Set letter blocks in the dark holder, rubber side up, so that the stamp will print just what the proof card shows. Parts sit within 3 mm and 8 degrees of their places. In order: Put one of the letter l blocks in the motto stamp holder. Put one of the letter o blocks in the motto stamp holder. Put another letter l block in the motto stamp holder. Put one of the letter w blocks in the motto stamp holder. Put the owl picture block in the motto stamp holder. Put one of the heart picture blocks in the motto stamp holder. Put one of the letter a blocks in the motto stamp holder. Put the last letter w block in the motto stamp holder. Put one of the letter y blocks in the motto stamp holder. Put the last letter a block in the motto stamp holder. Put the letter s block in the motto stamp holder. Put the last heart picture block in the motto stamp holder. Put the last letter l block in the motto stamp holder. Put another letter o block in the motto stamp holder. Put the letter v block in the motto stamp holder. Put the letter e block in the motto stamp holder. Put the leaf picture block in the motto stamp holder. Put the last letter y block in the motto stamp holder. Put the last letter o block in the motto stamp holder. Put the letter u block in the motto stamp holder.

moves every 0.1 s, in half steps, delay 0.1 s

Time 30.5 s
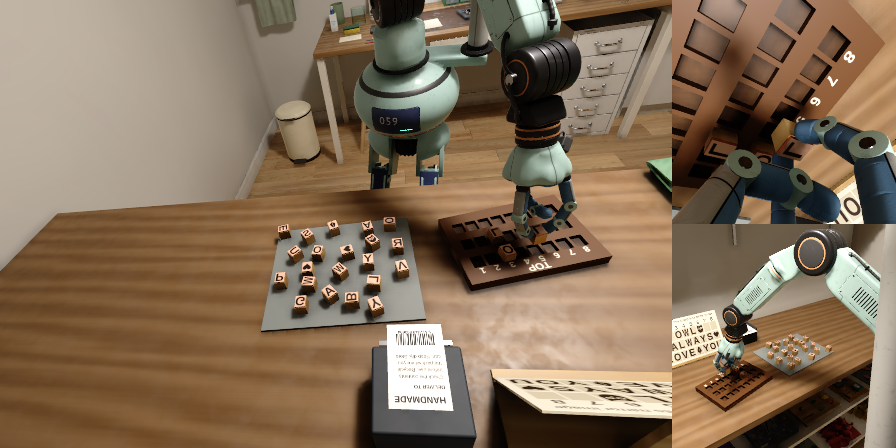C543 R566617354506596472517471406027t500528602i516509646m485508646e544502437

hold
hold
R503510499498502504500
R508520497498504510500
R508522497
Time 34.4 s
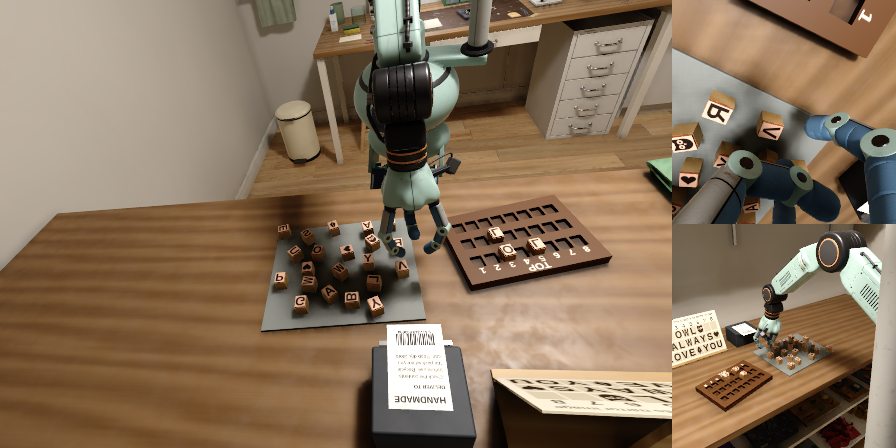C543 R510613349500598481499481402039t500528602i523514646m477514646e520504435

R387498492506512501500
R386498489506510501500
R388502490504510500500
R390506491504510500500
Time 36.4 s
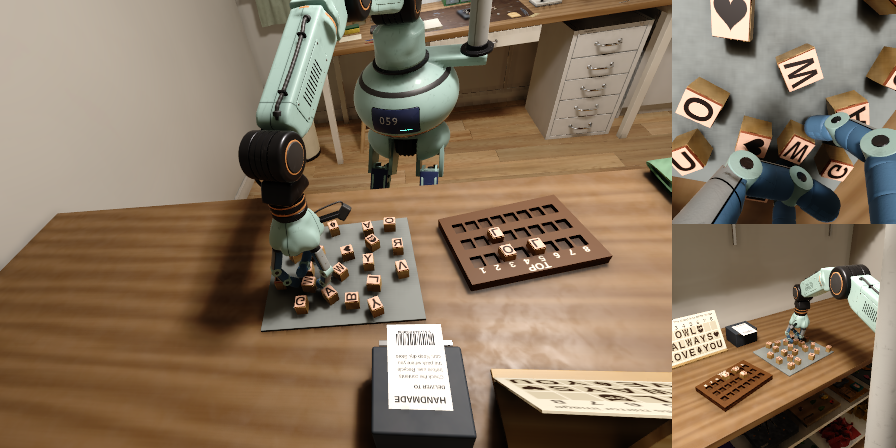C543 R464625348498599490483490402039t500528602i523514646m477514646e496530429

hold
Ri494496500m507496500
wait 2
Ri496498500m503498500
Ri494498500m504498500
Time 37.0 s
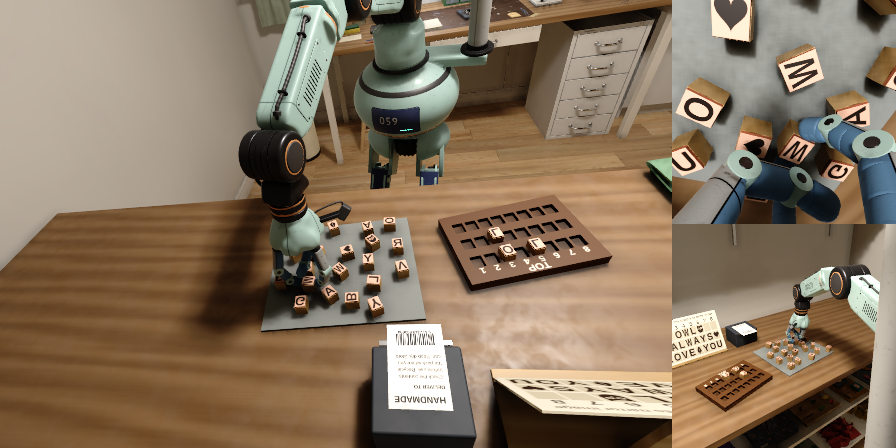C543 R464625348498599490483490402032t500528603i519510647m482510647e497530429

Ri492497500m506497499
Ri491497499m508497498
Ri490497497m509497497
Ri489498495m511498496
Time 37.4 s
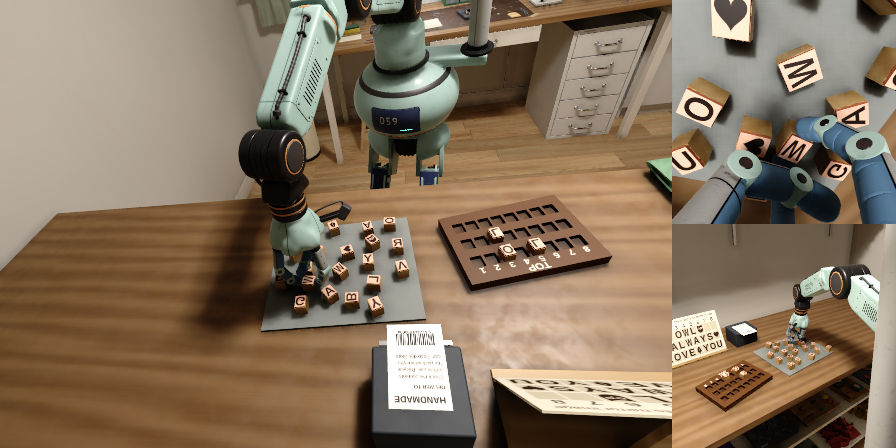C543 R464625348498599490483490402030t500528602i518509648m482509648e497530429

Ri491501495m512499494
hold
hold
R500484500
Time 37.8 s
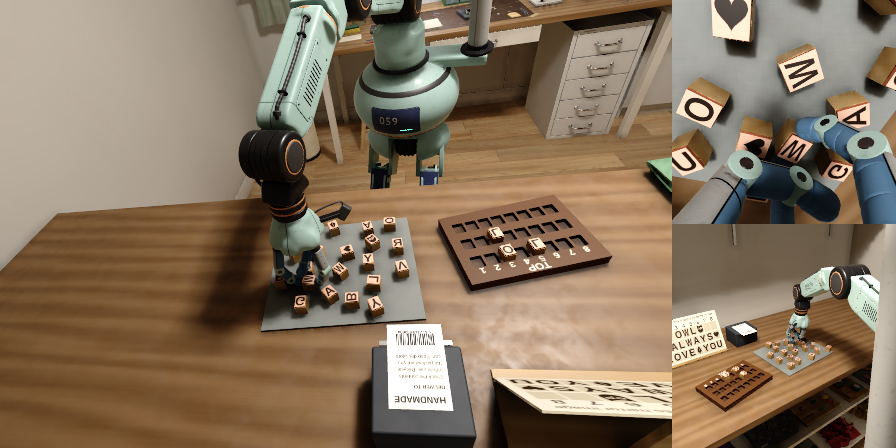C543 R464625349498599490483490402029t500528603i518509647m483508646e496530429

R504464500500496500500
R529450500502480501500
R559446501502462501500
R586458500504448502500
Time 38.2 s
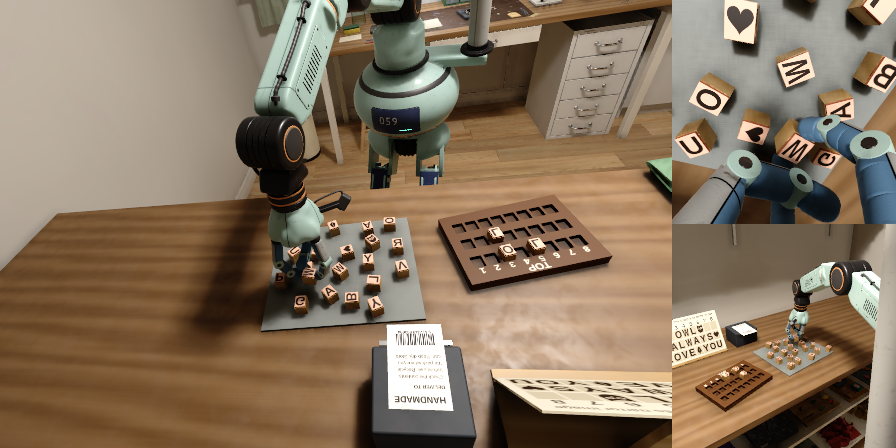C543 R468617349499600490494490401030t500528602i519510647m484508646e500522430

R606474501504440502500
R613486499504438502500
R610490500503438499500
R612494501503438497500
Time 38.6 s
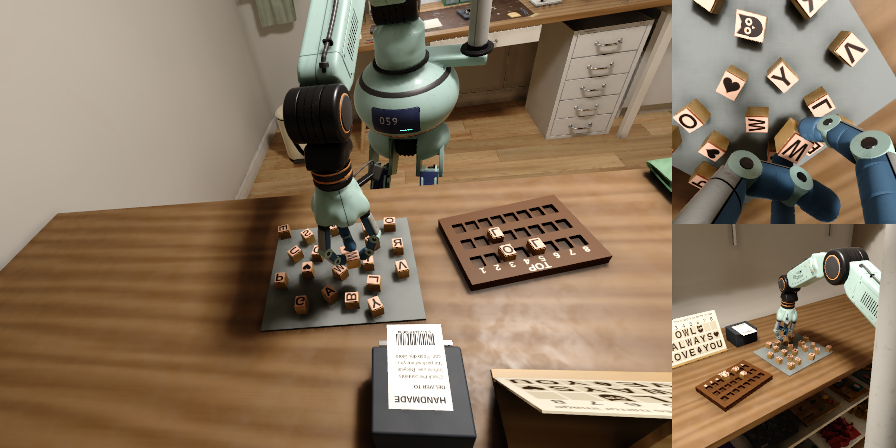C543 R491612348501600493538493408030t500528602i519510647m484508646e511515430

R612494501503438499500
R612496501503438499500
R610496500502438496500
R612498501500438496500
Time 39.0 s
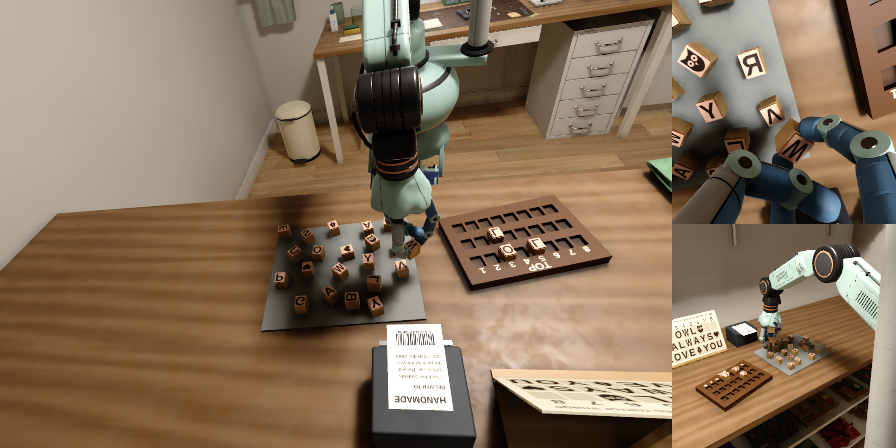C543 R513611348504600496572494431030t500528602i519510647m484508646e520513430

R612498501500438496500
R612500501499438497500
R610504500500438496500
R606512501500440496500
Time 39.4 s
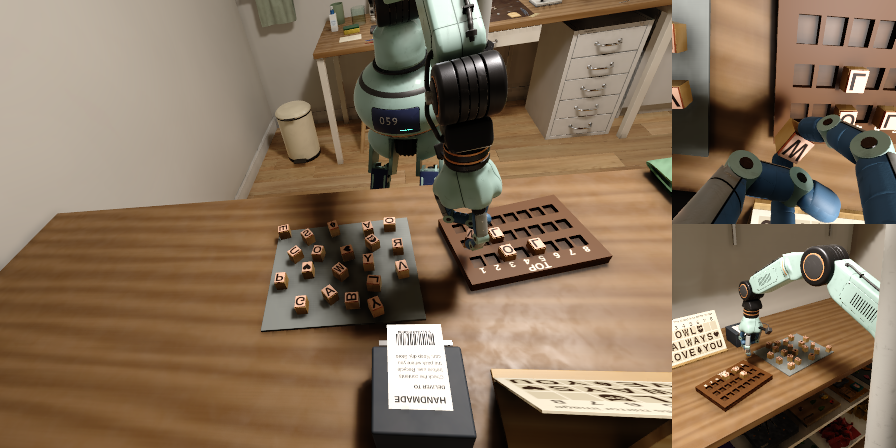C543 R538611349507600499596493472030t500528602i519510647m484508646e531513429

R595518500498446495500
R562524500497462497500
R530524501499478497500
R511516501
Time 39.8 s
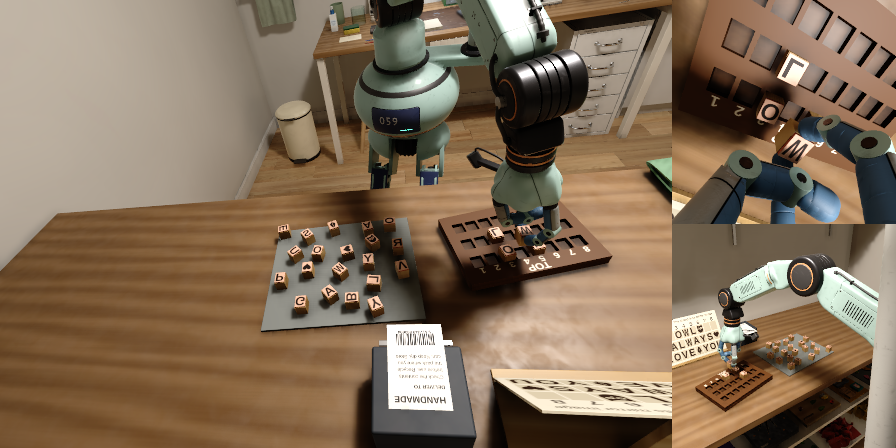C543 R558614349510600501599490512030t500528603i519510647m484508646e540518427

R500504500498498499500
R498500499498500499500
hold
R500502500
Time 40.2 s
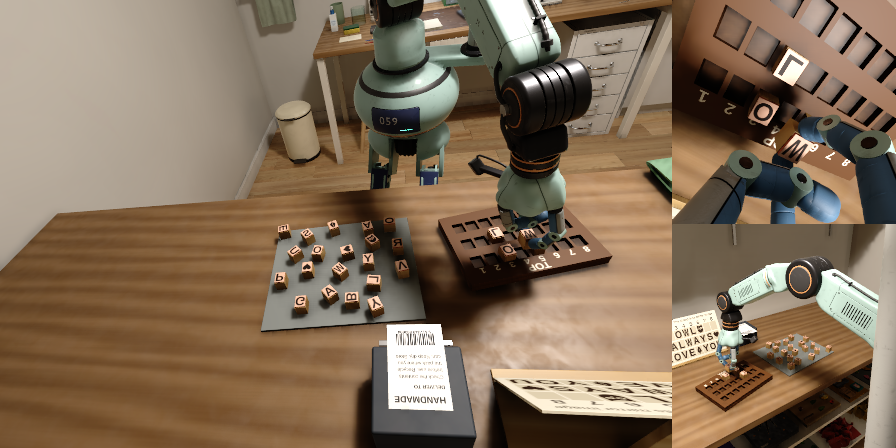C543 R559616349511599501598489516030t500528602i519510647m484508646e541520427

R496510500504492500500
R494520499509484500500
R496524500507488499500
R498520499
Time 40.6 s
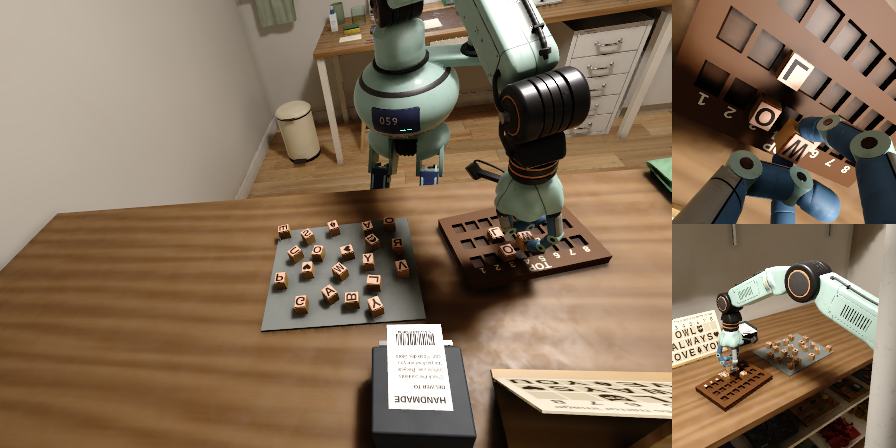C543 R559618349511599505597489521029t500528603i519510647m484508646e540524425

R500514500
R500514500
R498516499
R498514499
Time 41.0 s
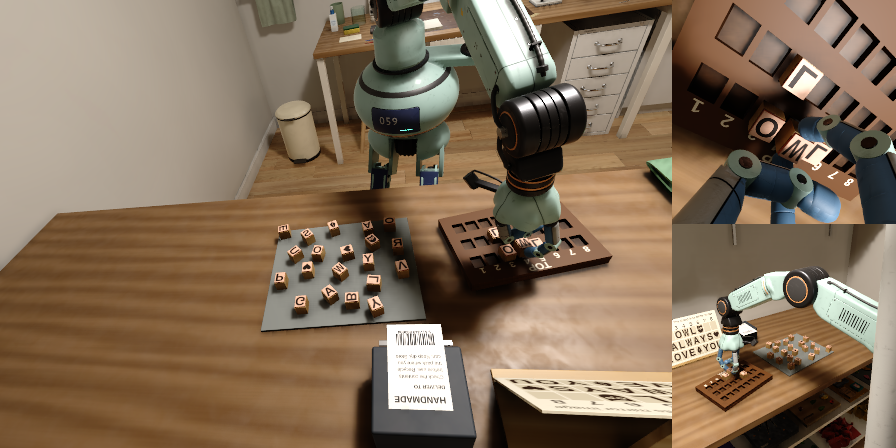C543 R558623349511599507597488523030t500528602i519510647m484508646e540527424

hold
hold
hold
Ri508505500m490506500
Ri510506499m492505498
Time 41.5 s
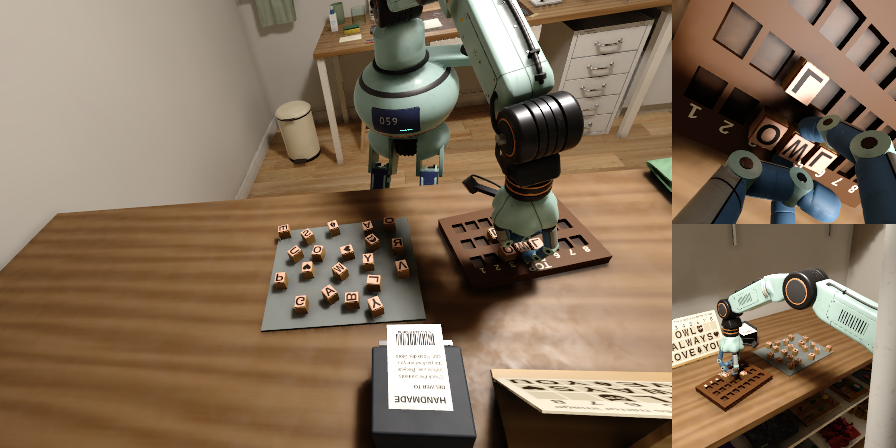C543 R558624349511599507597488523030t500528602i519511647m484508646e540528424

Ri510505499m492504498
Ri505503500m495503500
Ri499500500m499501502
Ri497498500m501500502
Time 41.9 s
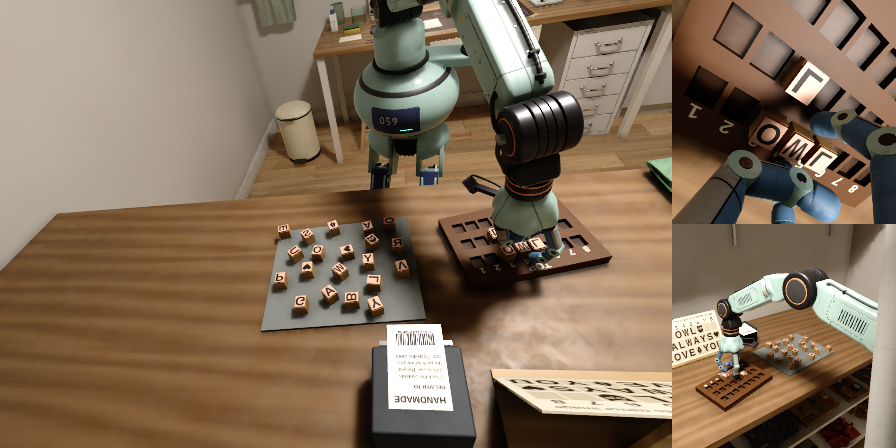C543 R558624349511599507597488523044t500528603i528516647m475513644e540528424

Ri497498500
Rm502500501
hold
hold
R500484500
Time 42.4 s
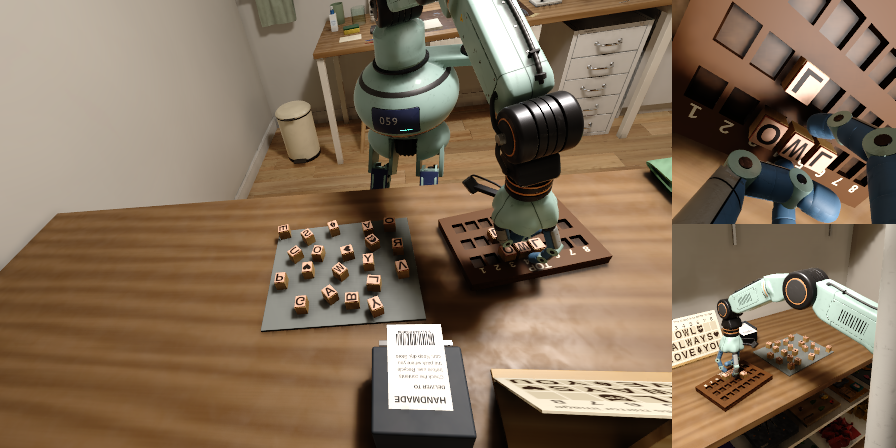C543 R558624349511599507597488523040t500528602i525514647m477513647e540528424

R495468502500508500500
R474464508503538503500
R451470515506566507500
R437478517507582508500
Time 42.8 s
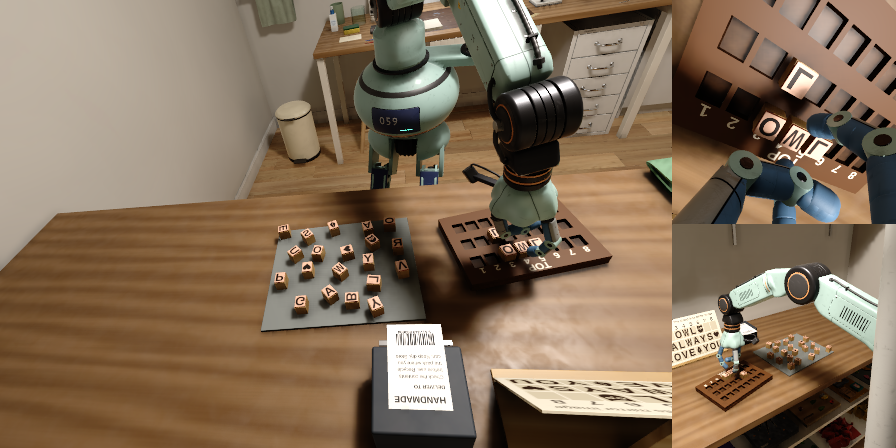C543 R556619349511599506599489510040t500528602i525514647m477513647e539523425

R433484520507586508500
R431488521507586510500
R431490521507586510500
R429492520505588509500
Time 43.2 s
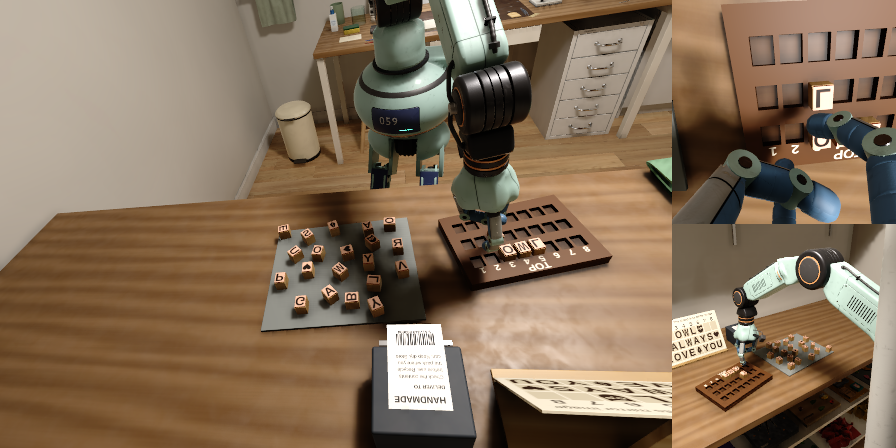C543 R541615354508600504586495448040t500528602i525514647m477513647e532514429

R429494520504588506500
R429494520504590506500
R431494521504588506500
R429496520503588508500
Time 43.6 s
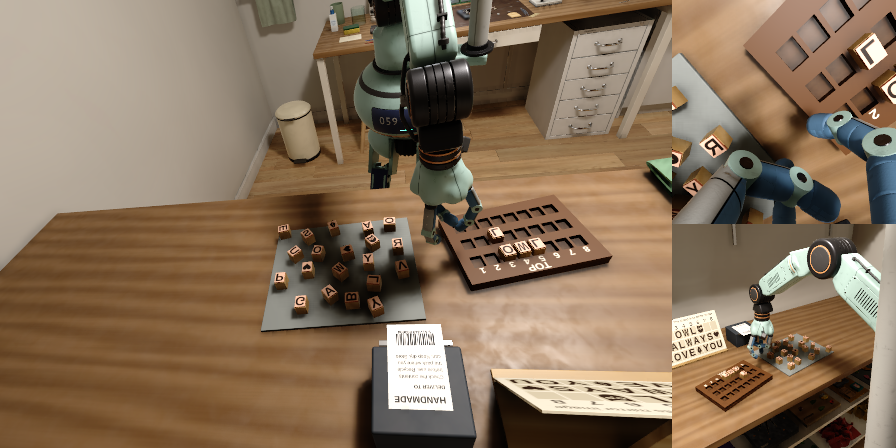C543 R525613358506600503534501406040t500528602i525514647m477513647e525508432

R429496520501586507500
R431500521502586505500
R431500521502588505500
R432504519500586504500
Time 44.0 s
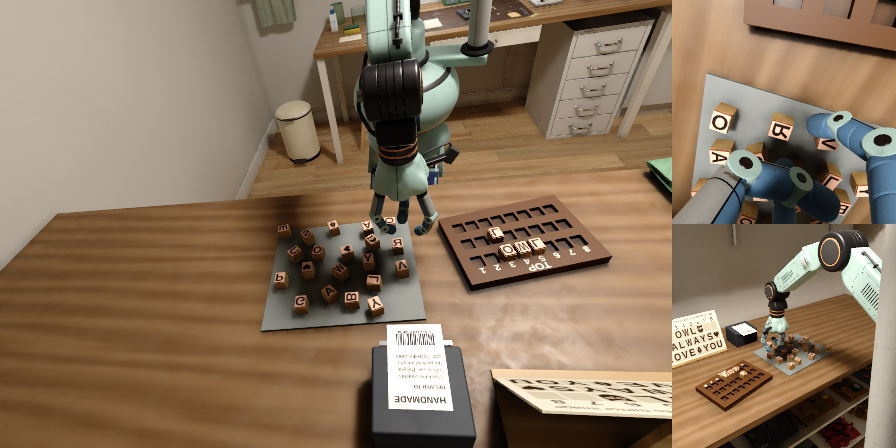C543 R508613364502600501461502408040t500528603i525514647m477513647e517503436

R439510518498578504500
R459512512498556504500
R477514507501536503500
R490510502502518501500
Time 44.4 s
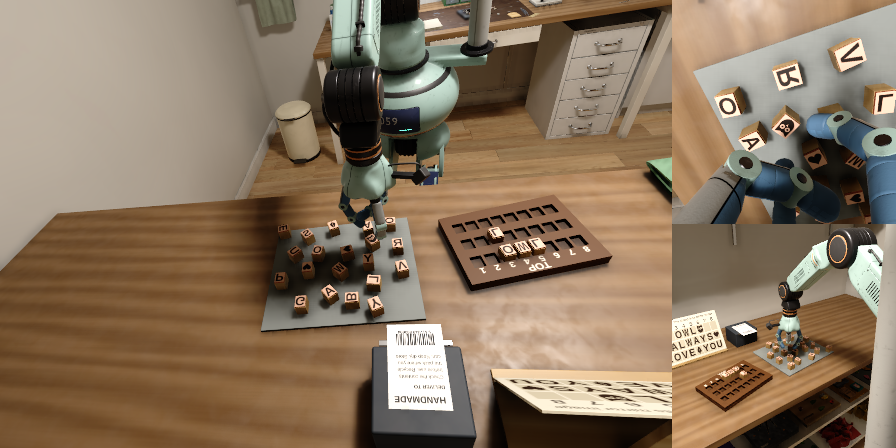C543 R496615367500600500421500439040t500528602i525514647m477513647e512503437

hold
hold
hold
R505514504499500502500
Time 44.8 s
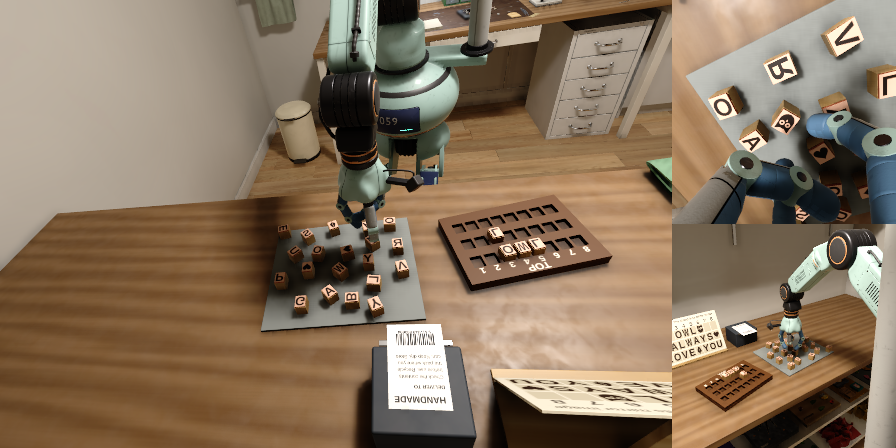C543 R496616367500600500418501443040t500528603i525514647m477513647e512504437

R506530507
R504534506500502500500
R501530503
R501526503
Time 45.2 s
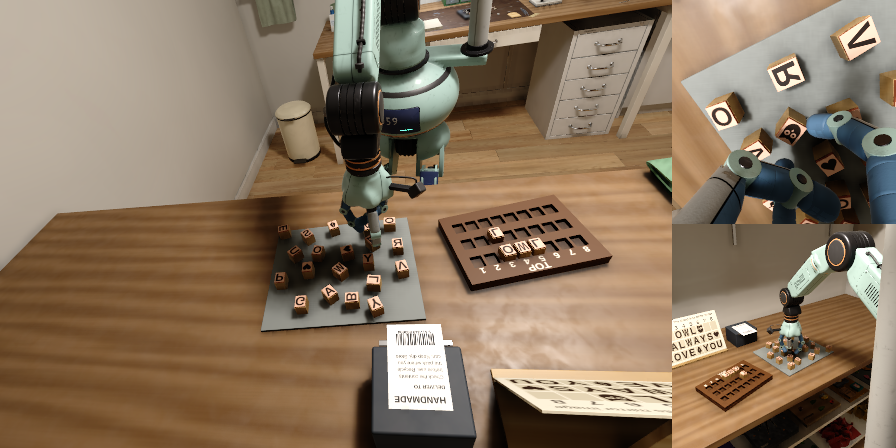C543 R497621368500600500417500444040t500528602i525514647m477513647e512505435

R501522503
R500512500
hold
hold
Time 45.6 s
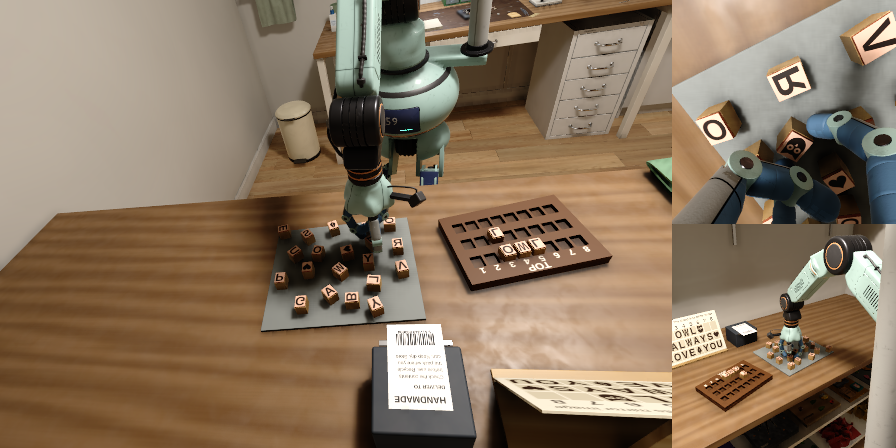C543 R497625368500600500417500444040t500528603i525514647m477513647e512508434

hold
Ri492495500m506496500
hold
Ri493496500
hold
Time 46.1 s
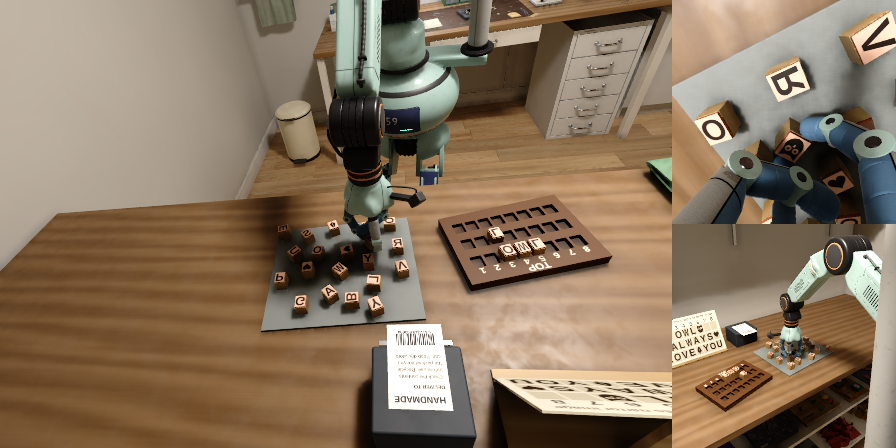C543 R497625368500600500417500444032t500528603i519510647m481510647e512508434

Ri495498499m504498499
Ri493498499m506498499
Ri491498498m508498498
Ri490498497m510498498
Ri489498496m511499497
Ri489499495m512499496
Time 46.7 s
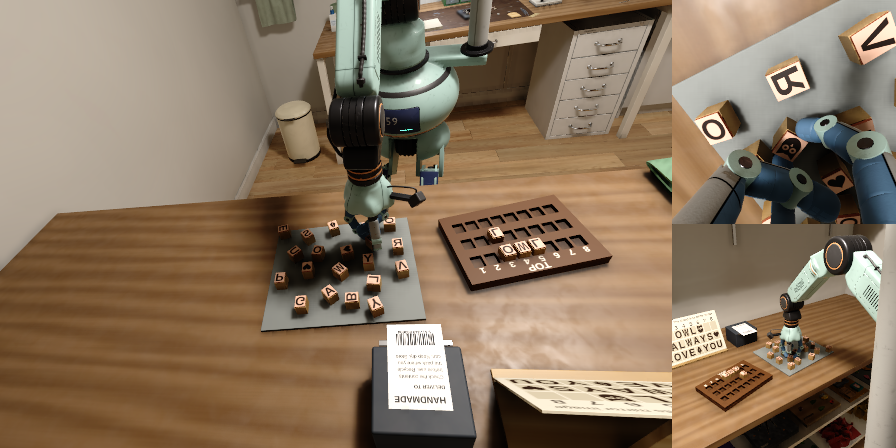C543 R497625368500600500417500444030t500528603i518509648m482509648e512508434

hold
hold
R500484500
R504464500500494500500
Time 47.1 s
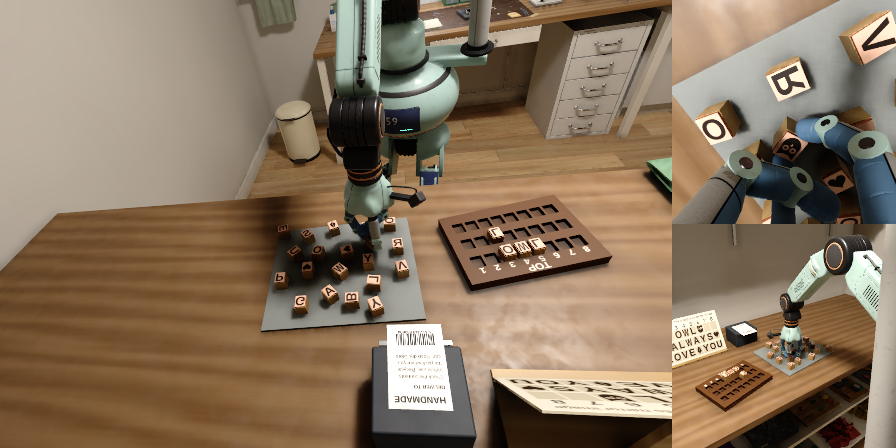C543 R497624368500600500417500444030t500528602i518509647m482509648e512507435

R523452493500470500500
R547450489500446500500
R568462486498428499500
R583476483500414500500
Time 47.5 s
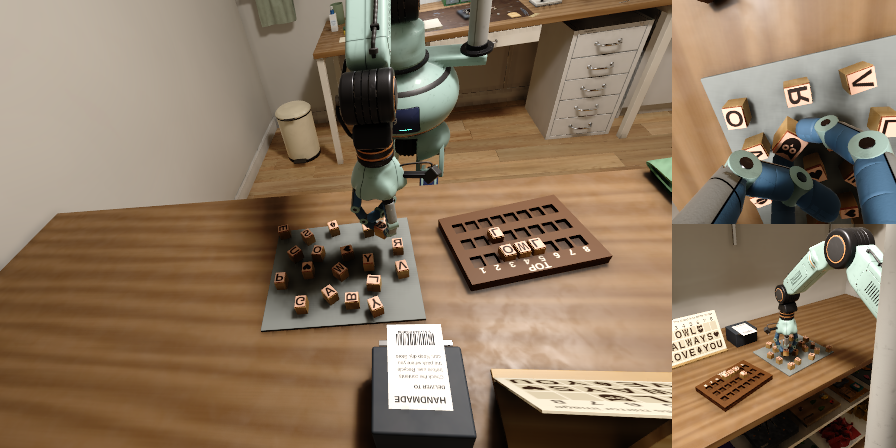C543 R506614366500600500444499417030t500528603i518509647m482509648e517502437

R588486481500412500500
R589492480501412498500
R589494480501412498500
R589494480498412499500
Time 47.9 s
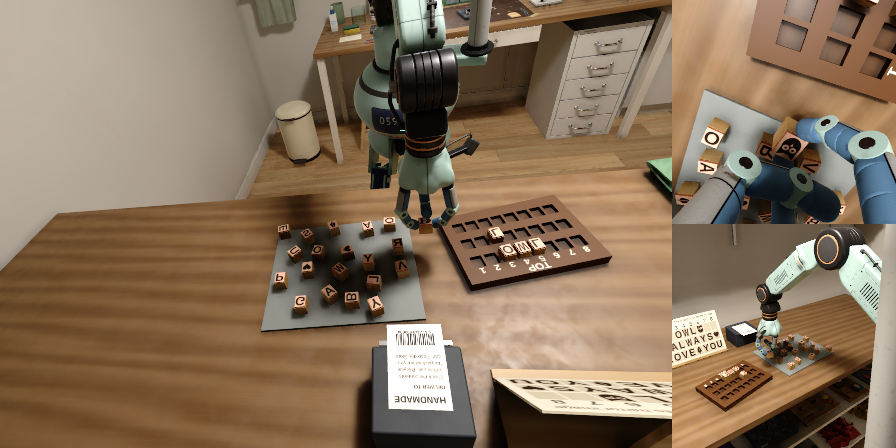C543 R526611362500600500508500400030t500528602i518509647m482509648e527503435

R588494481498412499500
R590496482500412500500
R591498480500412500500
R589500480498412499500
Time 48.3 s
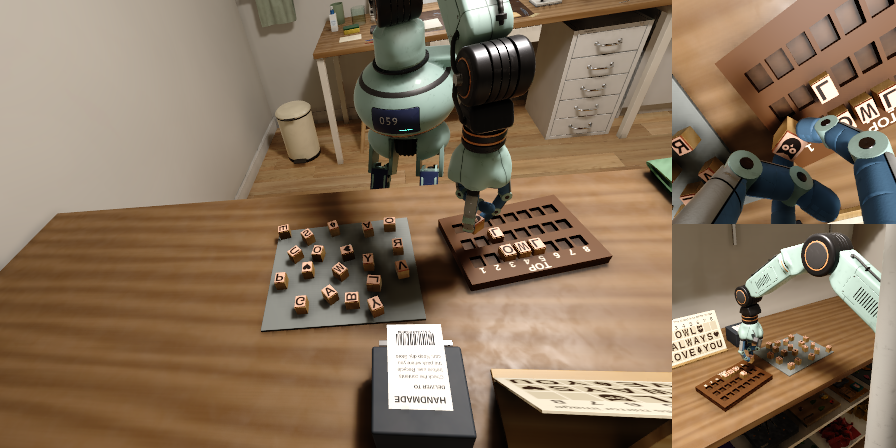C543 R543610358499600500562500422030t500528603i518509647m482509648e534505434

R589502480499412497500
R588504481500412500500
R586510481498414499500
R576516483498424499500
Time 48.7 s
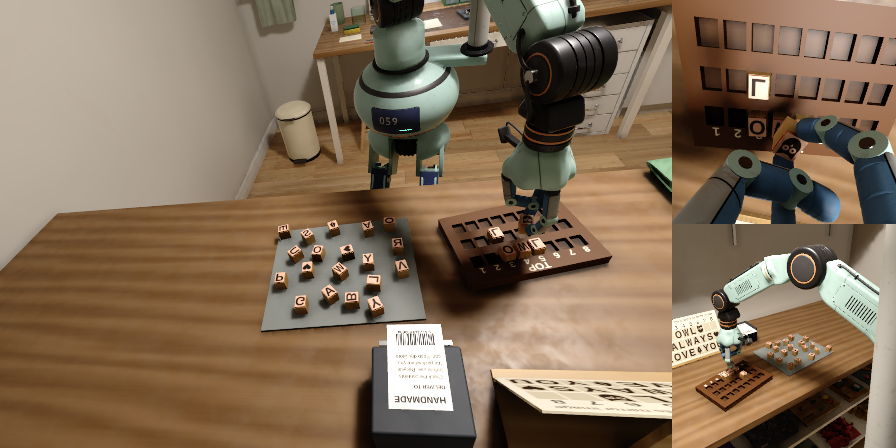C543 R565612353500600499599500486030t500528602i518509647m482509648e546514430

R549522490498446499500
R522524495498470499500
R507514499500486500500
hold
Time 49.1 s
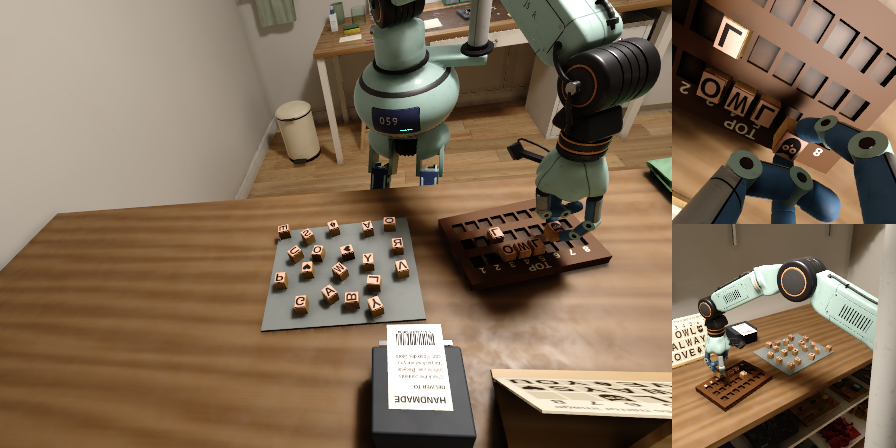C543 R572616351500600499599500513030t500528602i518509647m482509648e550518429

R500500500
hold
R498502499498500499500
R498510499495500497500
R499518502491500496500
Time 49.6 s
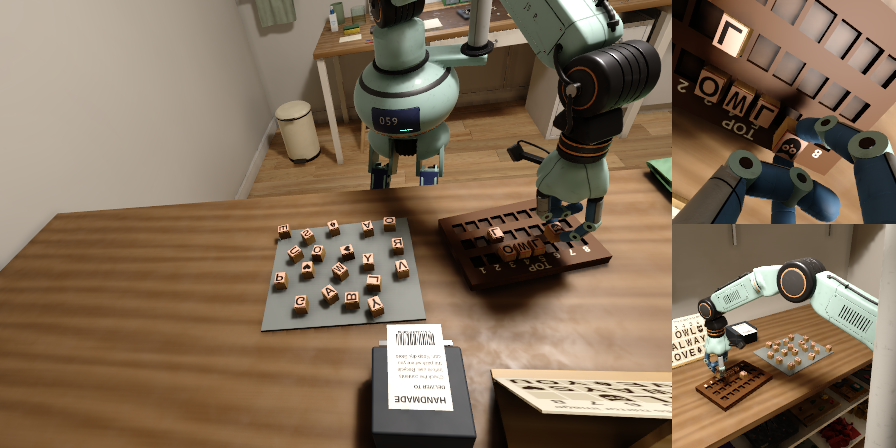C543 R572616351500600498599500514030t500528603i518509647m482509648e550518429

R499520502
R500518500
R500518500
R500516500
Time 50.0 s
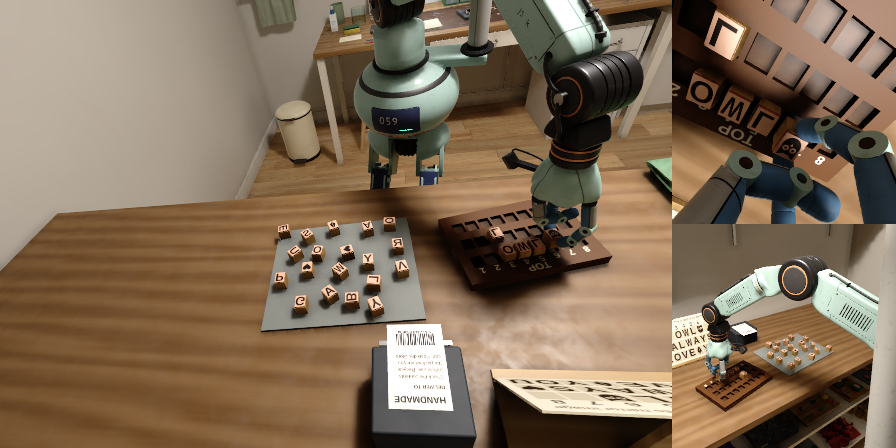C543 R572621351502600495599499514030t500528602i518509647m482509648e550519429

R498514499
R498512499
hold
hold
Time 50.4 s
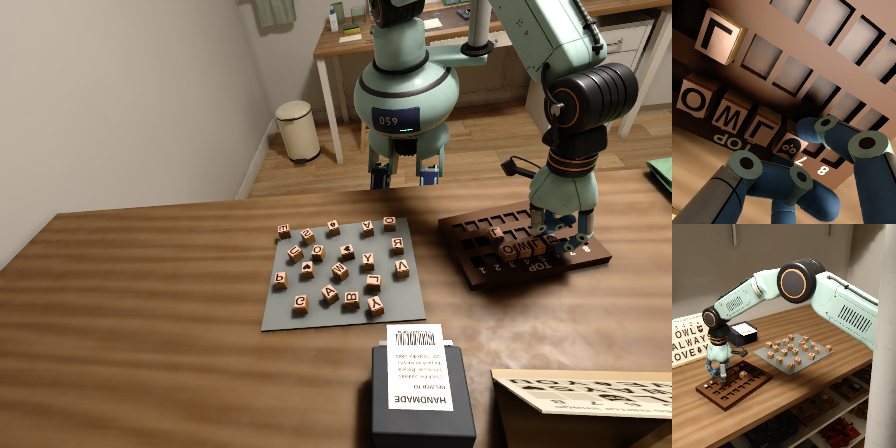C543 R572623351502600495599499514030t500528603i518509647m482509648e550520428

hold
Ri508505500m492505500
Ri510506499m490506499
hold
